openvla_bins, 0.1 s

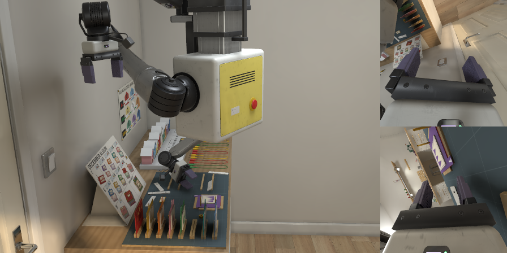R 4 260 1980, 67 57 -48, -30 80 52, 54. L -252 -148 1228, 7 96 27, -62 25 -74, 94. Base. Camera 855, -3 -96 -27

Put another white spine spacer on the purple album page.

118 126 133 130 108 141 102 128 128 128 128 128 128 255 128 128 128
